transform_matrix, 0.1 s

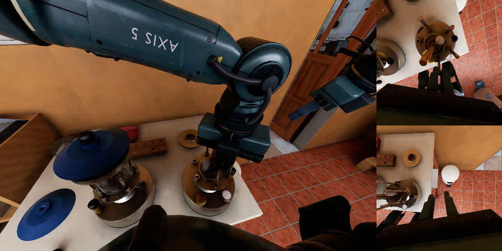R 318 -379 291, 41 11 -90, 26 -96 0, 25. L 251 -131 234, 1 -1 -100, -60 -80 0, 7. Base. Camera 112 -20 488, 75 -18 -64, -23 -97 0
right matrix: 0.872 0.263 0.413 0.318 0.239 -0.965 0.109 -0.379 0.427 0.003 -0.904 0.291; gripper: 0.025
left matrix: 0.804 -0.595 0.008 0.251 -0.595 -0.804 -0.011 -0.131 0.013 0.004 -1.000 0.234; gripper: 0.007
base: 0.000 0.000 0.000

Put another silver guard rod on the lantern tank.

right matrix: 0.872 0.263 0.413 0.318 0.239 -0.965 0.110 -0.379 0.427 0.003 -0.904 0.291
left matrix: 0.803 -0.595 0.008 0.251 -0.595 -0.803 -0.011 -0.131 0.013 0.004 -1.000 0.232; gripper: 0.025
